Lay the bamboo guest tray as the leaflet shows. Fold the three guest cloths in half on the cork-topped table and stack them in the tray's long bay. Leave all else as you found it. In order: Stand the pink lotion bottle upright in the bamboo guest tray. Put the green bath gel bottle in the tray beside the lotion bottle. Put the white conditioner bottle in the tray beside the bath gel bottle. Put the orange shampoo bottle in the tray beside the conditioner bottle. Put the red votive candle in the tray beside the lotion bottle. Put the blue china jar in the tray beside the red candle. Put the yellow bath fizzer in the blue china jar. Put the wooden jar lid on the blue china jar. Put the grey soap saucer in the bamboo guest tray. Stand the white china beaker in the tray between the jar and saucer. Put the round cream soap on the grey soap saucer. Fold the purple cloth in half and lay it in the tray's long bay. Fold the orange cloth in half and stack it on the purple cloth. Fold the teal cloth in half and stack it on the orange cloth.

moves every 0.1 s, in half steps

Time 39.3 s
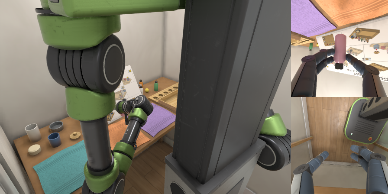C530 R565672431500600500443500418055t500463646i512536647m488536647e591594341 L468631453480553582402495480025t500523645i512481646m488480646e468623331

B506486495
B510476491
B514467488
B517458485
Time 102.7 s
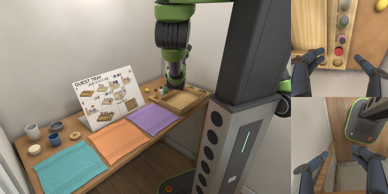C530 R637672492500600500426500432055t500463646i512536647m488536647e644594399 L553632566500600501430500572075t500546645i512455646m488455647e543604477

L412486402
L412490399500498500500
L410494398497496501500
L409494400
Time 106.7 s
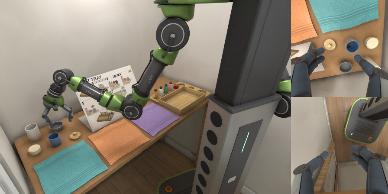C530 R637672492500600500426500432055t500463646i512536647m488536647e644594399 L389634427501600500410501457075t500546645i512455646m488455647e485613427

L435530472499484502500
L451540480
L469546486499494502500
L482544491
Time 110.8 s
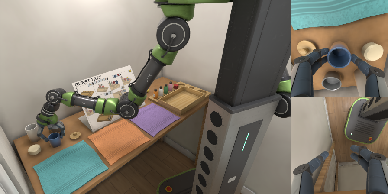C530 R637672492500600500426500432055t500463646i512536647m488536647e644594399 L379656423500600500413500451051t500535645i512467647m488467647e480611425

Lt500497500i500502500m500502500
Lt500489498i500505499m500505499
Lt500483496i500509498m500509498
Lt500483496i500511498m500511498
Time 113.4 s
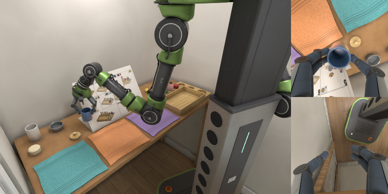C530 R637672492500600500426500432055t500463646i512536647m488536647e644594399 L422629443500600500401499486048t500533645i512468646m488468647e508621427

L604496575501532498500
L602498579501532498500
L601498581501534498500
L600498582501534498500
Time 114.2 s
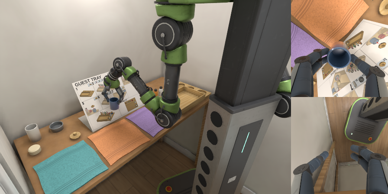C530 R637672492500600500426500432055t500463646i512536647m488536647e644594399 L455629470500600499403500523048t500533645i512468646m488468647e526623422

L600498582501530498500
L601498581501530498500
L601498581501528498500
L600498578501528498500
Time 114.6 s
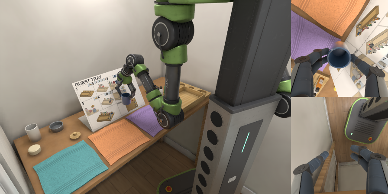C530 R637672492500600500426500432055t500463646i512536647m488536647e644594399 L471629483500600499408500539048t500533645i512468646m488468647e528623419

L600498578501526498500
L602498579501524498500
L602498579501524498500
L603498577501524498500
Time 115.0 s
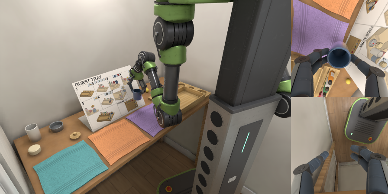C530 R637672492500600500426500433055t500463646i512536647m488536647e644594399 L488629496500600499414500551048t500533645i512468646m488468647e527623420

L604498575501524498500
L604498575501524498500
L603496577501524498500
L603496577501524498500
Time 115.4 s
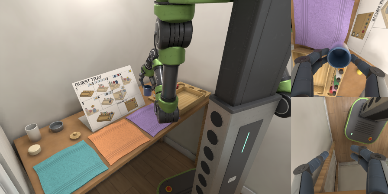C530 R637672492500600500426500432055t500463646i512536647m488536647e644594399 L504629508500600499422500563048t500533645i512468646m488468647e525623427

L601496576501522498500
L601496576501522498500
L601498576501522498500
L602498579501522498500
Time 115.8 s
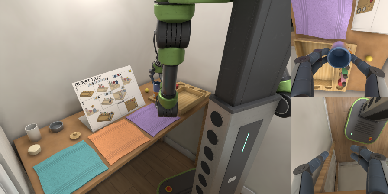C530 R637672492500600500426500432055t500463646i512536647m488536647e644594399 L521628521500600499431500572048t500533645i512468646m488468647e527622437

L598498581501522498500
L596498585501522498500
L592500587501522498500
L588502589501520498500
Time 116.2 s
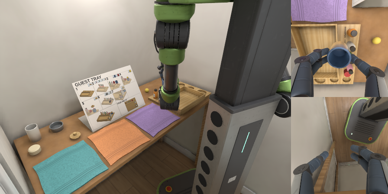C530 R637672492500600500426500432055t500463646i512536647m488536647e644594399 L537629535500600499440501580048t500533645i512468646m488468647e531619449

L586502593503518499500
L582502595503518499500
L579504598503516499500
L576504598501516498500
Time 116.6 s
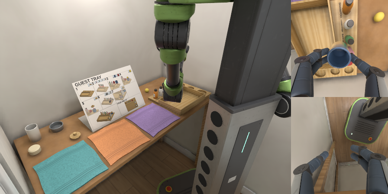C530 R637672492500600500426500432055t500463646i512536647m488536647e644594399 L550629551500600500448500586048t500533645i512468646m488468647e537614461

L574504602501516498500
L573504603501516498500
L571506602501514498500
L567506597503514499500
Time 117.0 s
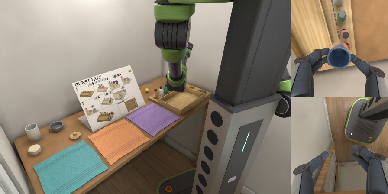C530 R637672492500600500426500432055t500463646i512536647m488536647e644594399 L562631568500600499456501590048t500533645i512468646m488468647e543605474

L564508591503514499500
L557514582503512499500
L551526574501510498500
L539540559501508498500
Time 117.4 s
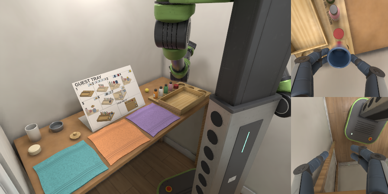C530 R637672492500600500426500432055t500463646i512536647m488536647e644594399 L572634582500600499462501592048t500533645i512468646m488468647e549595485

L528550546501506498500
L516554531503504499500
L509554520
L504550509
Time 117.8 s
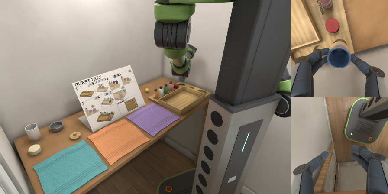C530 R637672492500600500426500432055t500463646i512536647m488536647e644594399 L575643588500600499464501593048t500533645i512468646m488468647e551589490

L501542506
L499532502
L499524502
L498514499
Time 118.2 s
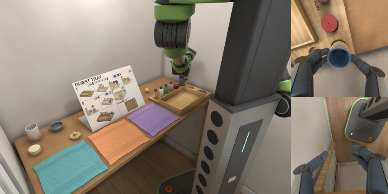C530 R637672492500600500426500432055t500463646i512536647m488536647e644594399 L575649589501600500464500593048t500533645i512468646m488468647e551588491

hold
hold
hold
L499498497
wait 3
L498498496
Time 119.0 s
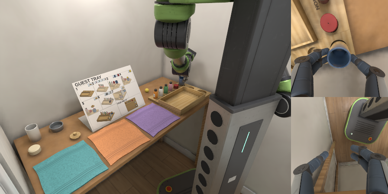C530 R637672492500600500426500432055t500463646i512536647m488536647e644594399 L575650589501600500464500593048t500533645i512468646m488468647e551588491

hold
hold
L498498496
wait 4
L499498494
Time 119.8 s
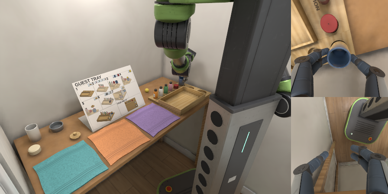C530 R637672492500600500426500432055t500463646i512536647m488536647e644594399 L575650588501600500464500593048t500533645i512468646m488468647e551588491

hold
L499500494
L499502497
L499506497
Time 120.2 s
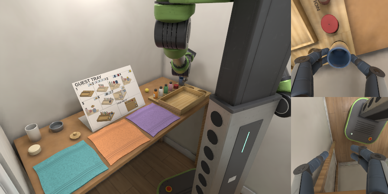C530 R637672492500600500426500432055t500463646i512536647m488536647e644594399 L575650588501600500464500593048t500533645i512468646m488468647e551589490

L499508497
L499510497
L499510497
L499508497
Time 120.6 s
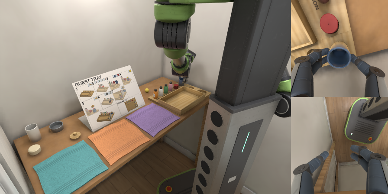C530 R637672492500600500426500432055t500463646i512536647m488536647e644594399 L575652588500600500464500593048t500533645i512468646m488468647e551589491

L499508497
L499510497
L499510497
L499510497
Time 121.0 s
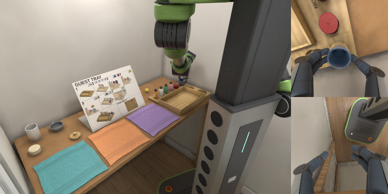C530 R637672492500600500426500432055t500463646i512536647m488536647e644594399 L575654588501600500464500593048t500533645i512468646m488468647e551588491

L498508499
L499508497
L498508496
L498506496
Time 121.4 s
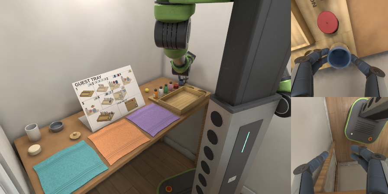C530 R637672492500600500426500432055t500463646i512536647m488536647e644594399 L575655588501600500464500593048t500533645i512468646m488468646e551588491

L499498497
hold
hold
hold
L498498496
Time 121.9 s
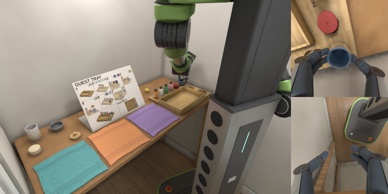C530 R637672492500600500426500432055t500463646i512536647m488536647e644594399 L575655588501600500464500593048t500533645i512468646m488468646e551588491

hold
Lt500492499i500507499m500507499
Lt500499500i500501500m500501500
Lt500501500i500499500m500499500
Lt500502500i500497500m500497500
Lt500503500i500496500m500496500
Lt500507500i500493500m500492500
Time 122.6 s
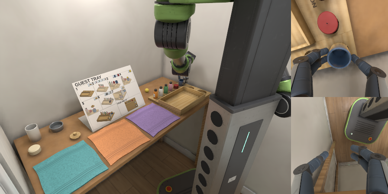C530 R637672492500600500426500432055t500463646i512536647m488536647e644594399 L575655588501600500464500593055t500537645i512464646m488464647e551588491

Lt500506500m500494500
hold
hold
hold
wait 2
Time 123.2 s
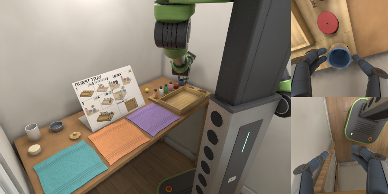C530 R637672492500600500426500432055t500463646i512536647m488536647e644594399 L575655588501600500464500593065t500542645i512460646m488460647e551588491

L499488497
L499476497
L499464497
L499454497
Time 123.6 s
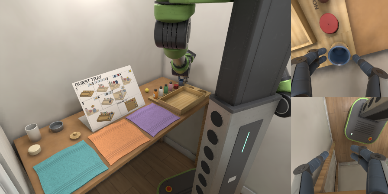C530 R637672492500600500426500432055t500463646i512536647m488536647e644594399 L575651588501600500464500593065t500542645i512459646m488460647e551589490

L498444496
L495434497
L479430496500496500500
L461432495500494500500
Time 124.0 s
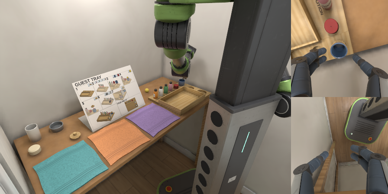C530 R637672492500600500426500432055t500463646i512536647m488536647e644594399 L574643588501600500464500593065t500542645i512459646m488460647e551590490

L437446492500488500500
L418460488500486500500
L405472486499484502500
L399478485499484502500
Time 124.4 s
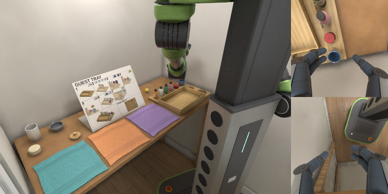C530 R637672492500600500426500432055t500463646i512536647m488536647e644594399 L561635586500600500456500590065t500542645i512459646m488460647e546593489

L398484482499484502500
L398486479500484500500
L399490473500484500500
L398492471500486500500
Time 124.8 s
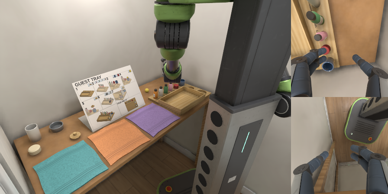C530 R637672492500600500426500433055t500463646i512536647m488536647e644594399 L544633583500600500448500586065t500542645i512459646m488460647e538597486

L402496465499488502500
L403500464499490502500
L403504459499490502500
L404504458500490500500
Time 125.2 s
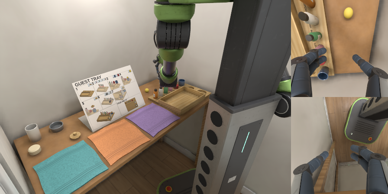C530 R637672492500600500426500433055t500463646i512536647m488536647e644594399 L530633578500600500444500583065t500542645i512459646m488460647e532602481

L404506458500492500500
L405508456500492500500
L408516458500492500500
L415524459500492500500
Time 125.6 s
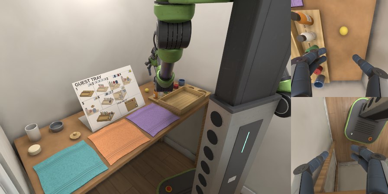C530 R637672492500600500426500432055t500463646i512536647m488536647e644594399 L513635571500600500439500579065t500542645i512459646m488460647e526606476

L428538465
L442548472500496500500
L459556479
L470558484
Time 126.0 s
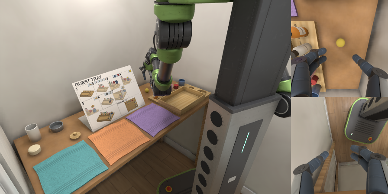C530 R637672492500600500426500432055t500463646i512536647m488536647e644594399 L503643567501600500438501578065t500542645i512459646m488460647e522610471

L482554487
L489546491
L493536493
L494528494
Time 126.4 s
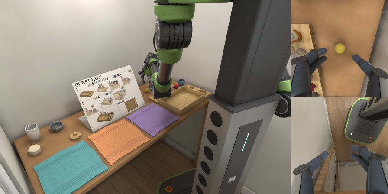C530 R637672492500600500426500432055t500463646i512536647m488536647e644594399 L501651565501600500437501578065t500542645i512459646m488460647e521611468

L496516495
hold
hold
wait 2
L500504500
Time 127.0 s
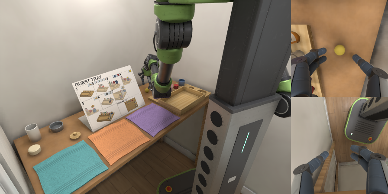C530 R637672492500600500426500432055t500463646i512536647m488536647e644594399 L501652565500600500437500578065t500542645i512459646m488460647e521612467

L501512503501500503500
L501518503
L501524503
L500526500
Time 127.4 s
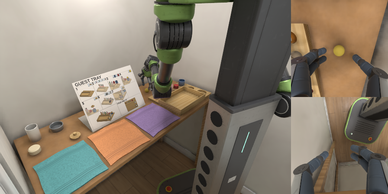C530 R637672492500600500426500432055t500463646i512536647m488536647e644594399 L501655566499600500437500578065t500542645i512459646m488460647e521611467

L498530499
L498528499
L498526499500498500500
L500520500
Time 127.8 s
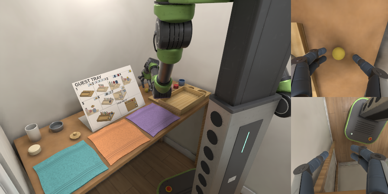C530 R637672492500600500426500432055t500463646i512536647m488536647e644594399 L501660566499600500437500578065t500542645i512459646m488460647e521612467

L501514498
L501508498
hold
hold
